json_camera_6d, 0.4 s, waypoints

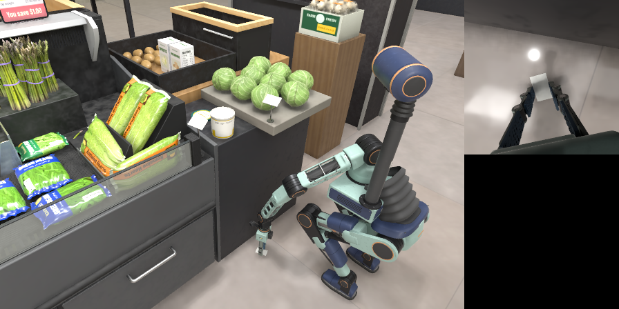R 176 559 1899, 0 81 58, 40 -54 75, 38. Camera 1584, 0 -81 -58
{"arm": {"position": [0.176, 0.559, 1.899], "rotation": [-0.918, -0.235, 0.320, 0.397, -0.535, 0.746], "gripper": 0.038}}

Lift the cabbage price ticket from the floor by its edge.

{"arm": {"position": [0.176, 0.555, 1.896], "rotation": [-0.918, -0.236, 0.320, 0.397, -0.535, 0.745], "gripper": 0.038}}
